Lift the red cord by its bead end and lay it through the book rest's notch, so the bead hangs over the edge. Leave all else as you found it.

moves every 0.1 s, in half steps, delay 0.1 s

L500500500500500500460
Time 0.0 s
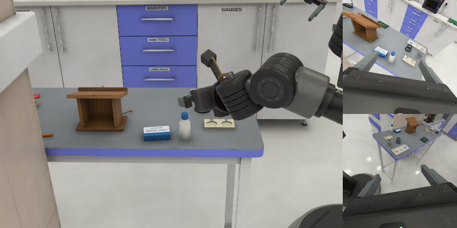C528 R611589606433553448427464557110e707585656 L516602460476541588595491530110e594586383

L496502507500498500460
L487504518498496499460
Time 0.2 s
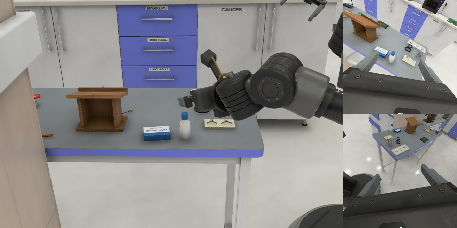C528 R611589606433553448427464557110e707585656 L516602460476541588595491530101e594586383

L471508539495490497460
L455514557492482493460
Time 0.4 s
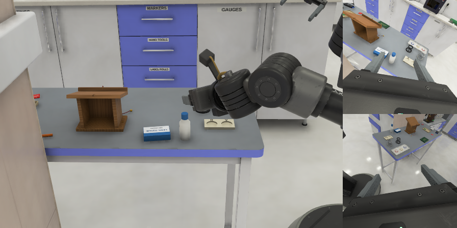C528 R611589606433553448427464557110e707585656 L513603464474543586594490533065e591587384

L447520571487474490465
L443524578486470488500e416494521
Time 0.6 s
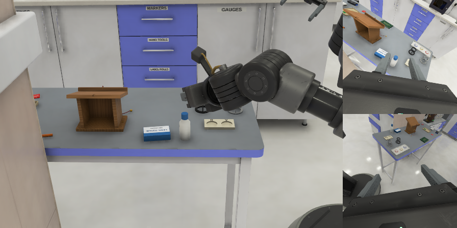C528 R611589606433553448427464557110e707585656 L509604469470546584591489539043e588587384

L443526578485466487500
L445524575484464488500
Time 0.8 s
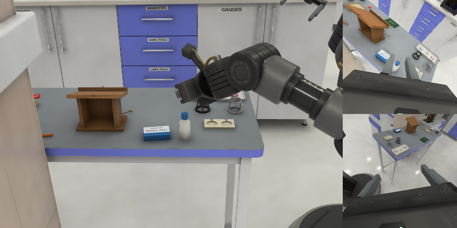C528 R611589606433553448427464557110e707585656 L504607477464552578586487549030e580586386

L449526572484464488500
L451526569484464488500
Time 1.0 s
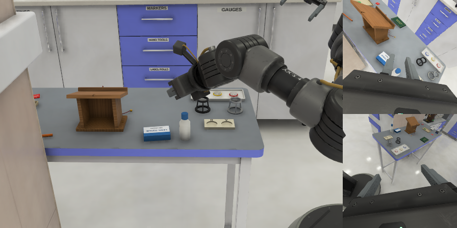C528 R611589606433553448427464557110e707585656 L498609485457558569579487560030e570583390

L452528567484464488500
L452528567484464488500
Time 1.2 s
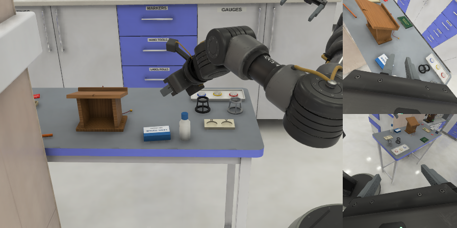C528 R611589606433553448427464557110e707585656 L493612492451563560570487570030e559578395

L452530567483464486500
L450532566483464486500
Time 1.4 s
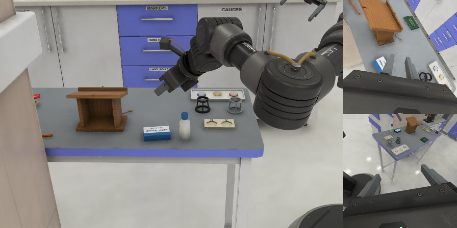C528 R611589606433553448427464557110e707585656 L487616500447570548558489581030e541573409

L449534568482464487500
L448540569482464487500
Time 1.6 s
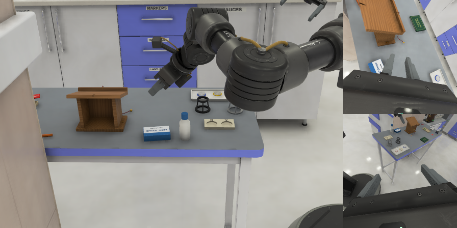C528 R611589606433553448427464557110e707585656 L483618505446574540550490586030e535571415

L448544569484466488500e420478646
L450550566485468489500e437476641
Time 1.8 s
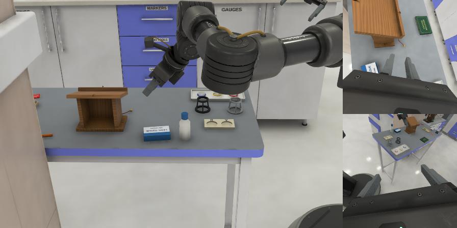C528 R611589606433553448427464557110e707585656 L478622513445578529539493592030e525569429

L455548557486472492500e457476623
L463548543490478494500e472480601
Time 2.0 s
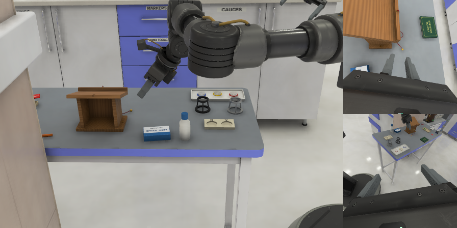C528 R611589606433553448427464557110e707585656 L473627520446582519529497596030e519567444

L472540525493486496500e486492561
L481530512e493502533
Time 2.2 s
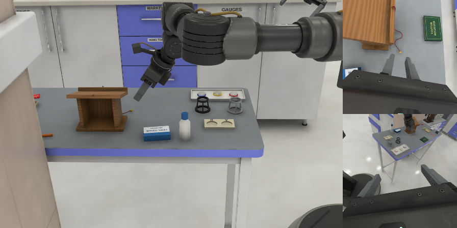C528 R611589606433553448427464557110e707586656 L470632524446583513522499598030e516565454

L492520502
L498510499
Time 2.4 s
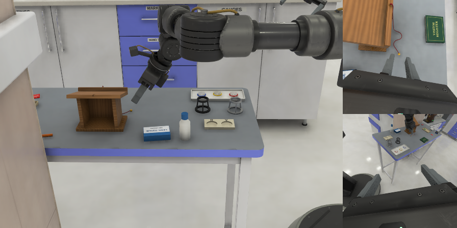C528 R611589606433553448427464557110e707585656 L468635525446584511521500598030e515565458

hold
hold
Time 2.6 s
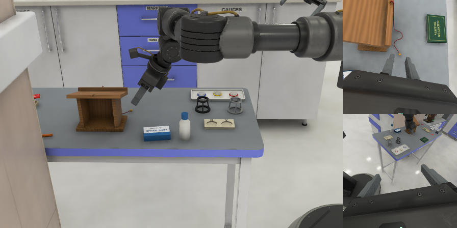C528 R611589606433553448427464557110e707586656 L468636525446584511521500598030e515566459

hold
L490508501
L482518503
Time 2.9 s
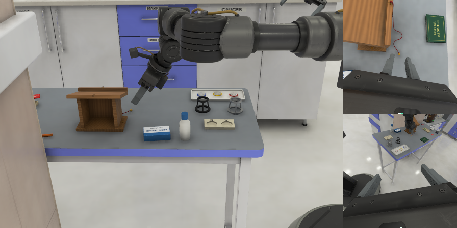C528 R611589606433553448427464557110e707586656 L468636525446584511521500598030e515565459

L476530505
L475536504
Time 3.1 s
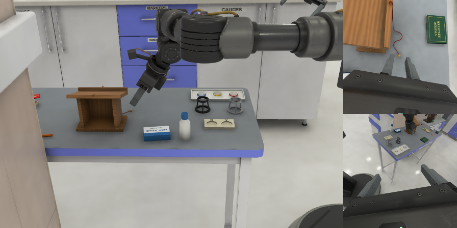C528 R611589606433553448427464557110e707586656 L466637525446584511521500598030e515566459

L480532502
L488524500
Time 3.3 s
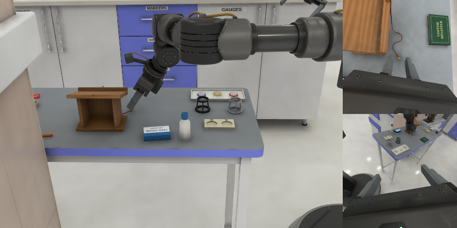C528 R611589606433553448427464557110e707586656 L463642526446584511521500598030e514569461

hold
L498504499
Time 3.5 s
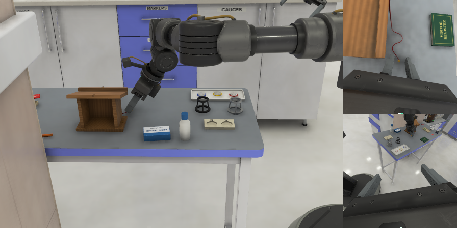C528 R611589606433553448427464557110e707586656 L462644526446584511521500598030e514569461

hold
hold
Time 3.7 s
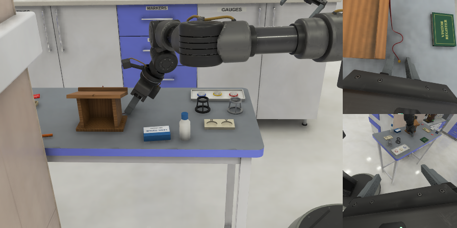C528 R611589606433553448427464557110e707586656 L462644526446584511521500598030e514569461

hold
L500498500500500500470
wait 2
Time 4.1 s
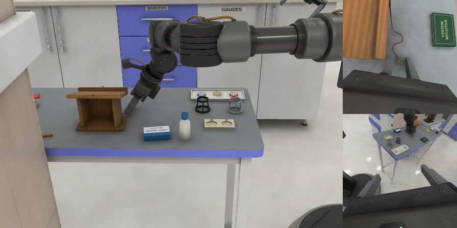C528 R611589606433553448427464557110e707586656 L462644526446584511521500598030e514570461

hold
hold
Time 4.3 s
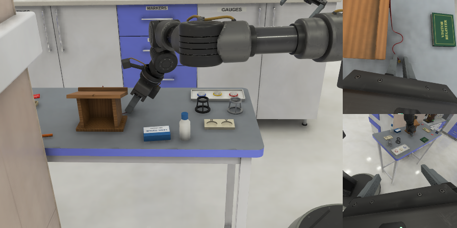C528 R611589606433553448427464557110e707586656 L462644526446584511521500598009e514569461

hold
L502494504
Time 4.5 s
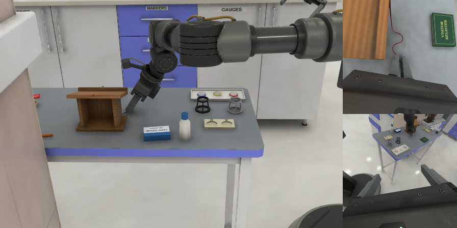C528 R611589606433553448427464557110e707586656 L462644526446584511521500598006e514569461

L504480509
L506458517
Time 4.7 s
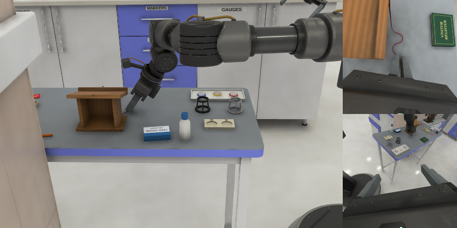C528 R611589606433553448427464557110e707586656 L462643526446584511521500598006e514569461

L505434524
L501412526501500503500
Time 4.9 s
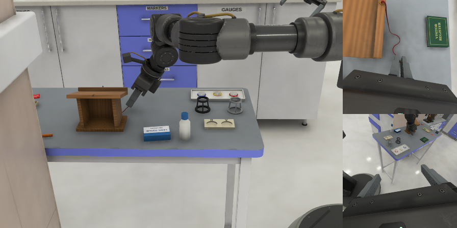C528 R611589606433553448427464557110e707586656 L463639528446584511521500598006e514568462

L495396520500502504500e504446514
L491390511499508506500e510426503
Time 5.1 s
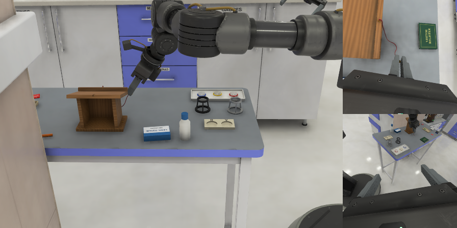C528 R611589606433553448427464557110e707586656 L463629531445583512521500598006e514564464

L486386501497516510500e514426487
L481390489496522511500e516446468
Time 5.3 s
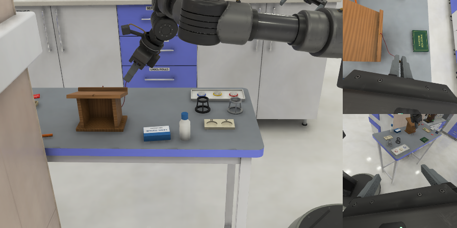C528 R611589606433553448427464557110e707586656 L461614532443581514527502596006e516553464

L475394476496526511500e517462454
L471400462496530511500e520464445
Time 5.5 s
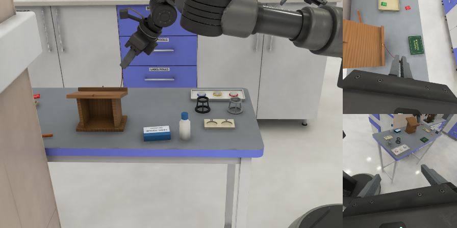C528 R611589606433553448427464557110e707586656 L460606530442579517533504594006e516551462

L467408449494532510500e522474439
L465418436492534509500e521488436
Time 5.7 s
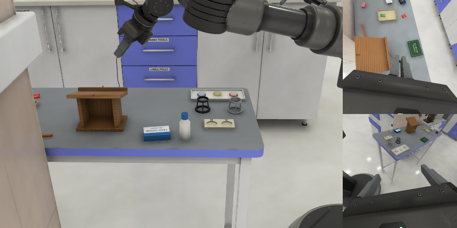C528 R610589606433553448427464557110e707586656 L456596526441577522543507590006e518547457

L465434424492534507500
L465452413492536507500
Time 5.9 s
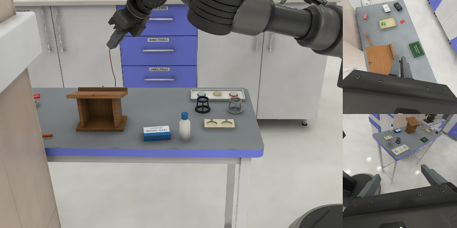C528 R611589606433553448427464557110e707585656 L452586517442577529556511582006e521546447

L465470404490536506500
L468488399491534504500
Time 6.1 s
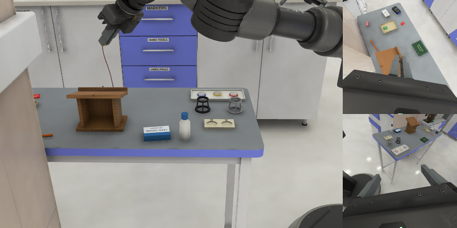C528 R611589606433553448427464557110e708585656 L448583508445576534566515574006e523548440

L474506397489532503500
L477524399489530503500
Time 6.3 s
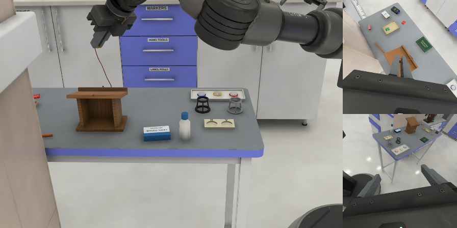C528 R611589606433553448427464557110e708585656 L446583500447577537572517567006e524549438

L483536405491528504500
L488544417494522503500
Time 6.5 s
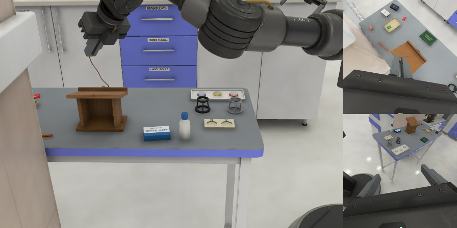C528 R611589606433553448427464557110e708585656 L444586489451578539578520559006e525552434

L492544433494516503500
L495536453495510501500
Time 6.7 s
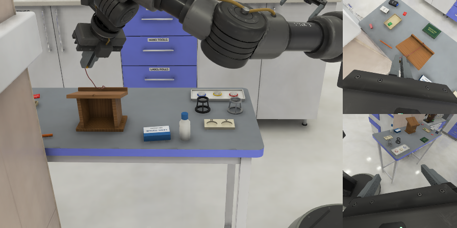C528 R611589606433553448427464557110e708585656 L442590481453578541582522552006e526555430

L498526471497506501500
L499516486
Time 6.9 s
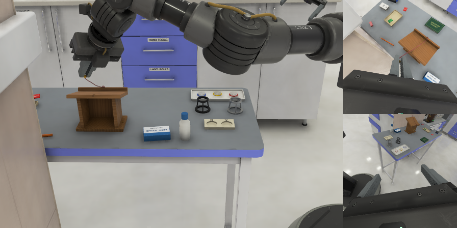C528 R611589606433553448427464557110e707585656 L442594477454578542584523549006e527558428

L500508493
hold
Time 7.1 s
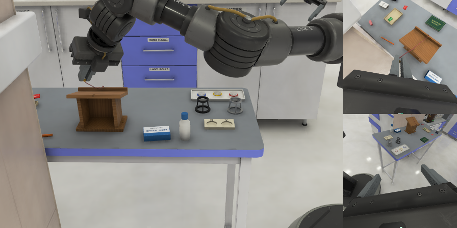C528 R611589606433553448427464557110e707585656 L442595476454578542584523549006e528559427

hold
hold
L500510496
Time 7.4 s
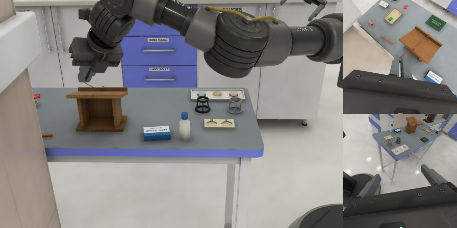C528 R611589606433553448427464557110e707585656 L442596475454578542584523549006e528559427

L500524488
L500544479
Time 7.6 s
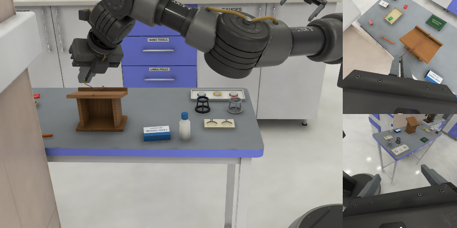C528 R611589606433553448427464557110e707585656 L442598475454578542584524549006e528560426

L501558475
L501568478
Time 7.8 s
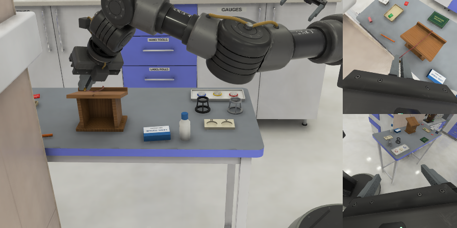C528 R611589606433553448427464557110e707585656 L442604472454578542584523549006e529564424

L500572484
L500576496497504501500
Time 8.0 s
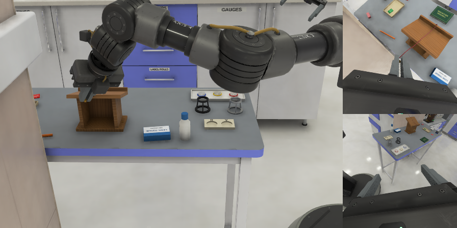C528 R611589606433553448427464557110e707585656 L442611470454578542584523549006e530567422

L500574507496510500500
L502570520494516499500
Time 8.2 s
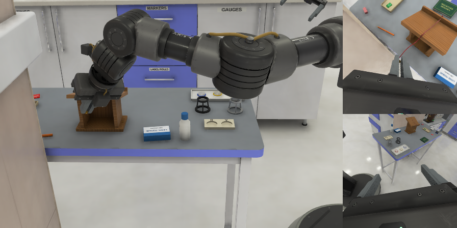C528 R611589606433553448427464557110e707585656 L442617471455579542585524547006e530568421

L502566529491522499500
L502560540489524498500
